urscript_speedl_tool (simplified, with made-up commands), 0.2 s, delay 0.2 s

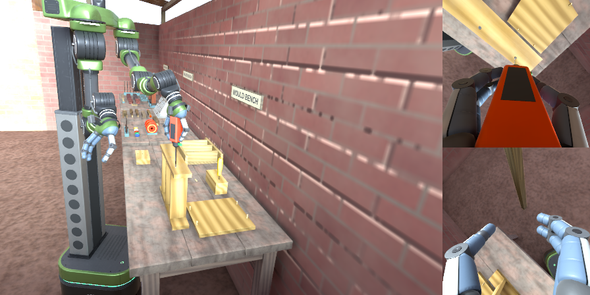R -417 384 939, -17 80 -58, -90 12 42, 70, tips 0 -44 146, 12 42 147, -12 43 147. L -159 341 1118, 1 100 -1, 82 -1 -58, 35, tips 0 25 143, 12 -27 145, -12 -27 146. Base. Camera 745, 3 31 95, 100 -8 0

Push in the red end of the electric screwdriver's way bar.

right: speedl(in_tool([0.000, 0.000, 0.000, 0.01, 0.00, 0.01]), a=5)
right: rq_move(114)
right: set_thumb([0.000, 0.000, 0.000])
right: set_index([0.000, 0.000, 0.000])
right: set_middle([0.000, 0.000, 0.000])
left: speedl(in_tool([-0.010, 0.031, -0.184, -0.09, 0.02, 0.05]), a=5)
left: rq_move(214)
left: set_thumb([0.000, 0.000, 0.000])
left: set_index([0.000, 0.000, 0.000])
left: set_middle([0.000, 0.000, 0.000])
set_base([0.000, 0.000, 0.00])
